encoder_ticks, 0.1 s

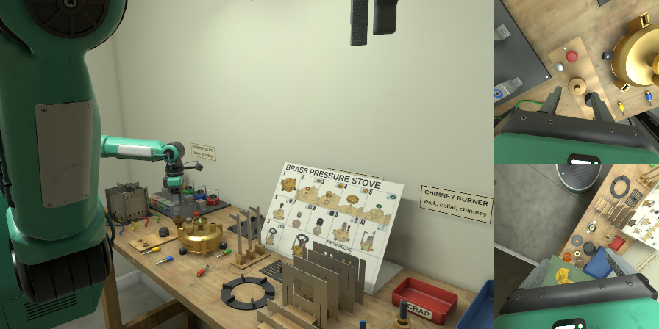R joints 2 147 6 66 -37 115 -149, 402 -532 602, 0 0 -100, 65 76 0, 110. L joints 105 68 -107 114 -86 85 15, 511 368 100, 0 -1 -100, -49 -87 1, 59. Torso joints 601. Base. Camera 36 -802 548, 55 80 -23, 82 -57 -4
2074,3719,2116,2796,1629,3360,354,110,3245,2827,832,3343,1075,3011,2218,59,601,0,0,2048

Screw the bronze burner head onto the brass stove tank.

2076,3718,2115,2800,1629,3358,355,110,3244,2828,816,3347,1067,2996,2220,59,602,0,0,2048
